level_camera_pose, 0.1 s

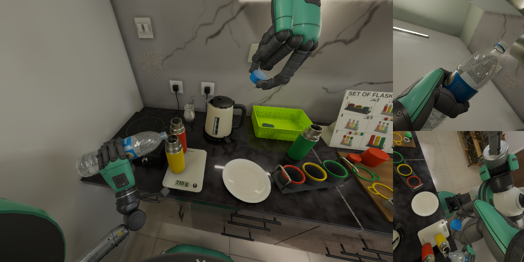R 127 93 271, -28 91 32, 33 40 -86, 23, tips 15 27 124, 24 65 125, 6 66 125, -10 43 56, -22 42 51. L -255 341 295, -42 1 91, 4 100 1, 44, tips 21 -17 123, 19 -79 125, 3 -74 128, -12 -77 121, -28 -80 109. Base. Head 10 40. Camera 551, 0 67 74, 100 1 0
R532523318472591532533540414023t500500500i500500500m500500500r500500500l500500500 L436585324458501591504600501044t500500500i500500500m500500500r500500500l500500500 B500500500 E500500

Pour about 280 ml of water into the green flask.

R532523318472591532533540414008t502517495i498490497m500492498 L436586324458502591508600502029t499456484i501517498m501523492r501505499l500501500
